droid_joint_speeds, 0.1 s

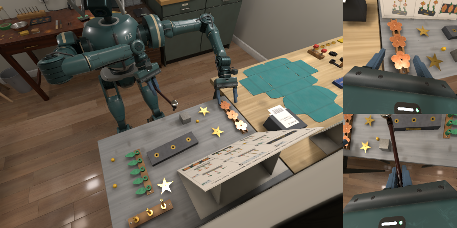R joints 109 5 -91 110 -103 83 89, 394 92 146, 49 16 -85, 31 -95 0, 13. L joints 27 90 -41 104 -85 22 -11, 517 434 42, 77 -25 -58, -32 -95 -2, 76. Torso joints 287. Base. Camera 934 -53 694, -56 23 -79, 40 92 -2

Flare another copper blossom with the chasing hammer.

[0.00, 0.00, 0.00, 0.01, 0.00, 0.00, 0.00, 1.00, 0.44, -0.72, 0.21, -0.49, -0.43, 0.74, 0.03, 0.31, 0.001, 0.000, 0.000, 0.00]
